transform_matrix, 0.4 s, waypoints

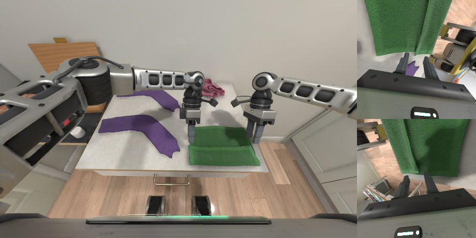R 347 -291 158, -56 1 -83, 83 -1 -56, 38. L 350 -48 159, -56 1 -83, -83 1 56, 37. Base. Head 0 52. Camera 115 0 572, 62 0 -79, 0 -100 0
right matrix: 0.013 0.828 -0.561 0.347 1.000 -0.008 0.011 -0.291 0.005 -0.561 -0.828 0.158; gripper: 0.038
left matrix: -0.014 -0.828 -0.560 0.350 -1.000 0.011 0.009 -0.048 -0.002 0.560 -0.829 0.159; gripper: 0.037
base: 0.000 0.000 0.000
head: 0.001 0.907

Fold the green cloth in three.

right matrix: 0.016 0.992 -0.121 0.413 1.000 -0.015 0.009 -0.293 0.007 -0.121 -0.993 0.168; gripper: 0.037
left matrix: -0.016 -0.992 -0.125 0.416 -1.000 0.016 0.001 -0.048 0.001 0.125 -0.992 0.168
head: -0.001 0.906
